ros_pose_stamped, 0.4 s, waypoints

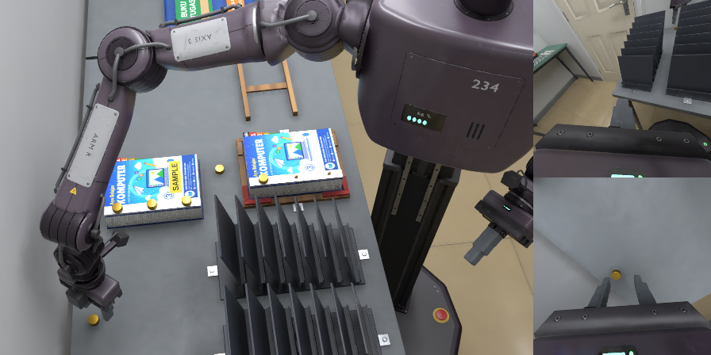R 426 -536 63, 7 -3 -100, 23 97 -1, 42. L 154 124 188, 75 -43 -51, -63 -69 -36, 0. Base. Camera 824 -55 1252, -55 -18 -82, -32 95 0
right_pose: {position: {x: 0.4259, y: -0.5360, z: 0.0632}, orientation: {x: 0.114, y: 0.993, z: -0.010, w: 0.038}}
right_gripper: {position: 0.0423}
left_pose: {position: {x: 0.1539, y: 0.1244, z: 0.1876}, orientation: {x: 0.773, y: -0.395, z: 0.496, w: 0.024}}
left_gripper: {position: 0.0000}
base: {forward: 0.0000, left: 0.0000, turn_left: 0.000}

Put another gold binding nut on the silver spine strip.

right_pose: {position: {x: 0.4345, y: -0.5516, z: 0.0493}, orientation: {x: 0.252, y: 0.967, z: -0.013, w: 0.048}}
left_pose: {position: {x: 0.1536, y: 0.1244, z: 0.1876}, orientation: {x: 0.772, y: -0.395, z: 0.497, w: 0.024}}
base: {forward: 0.0000, left: -0.0001, turn_left: 0.000}
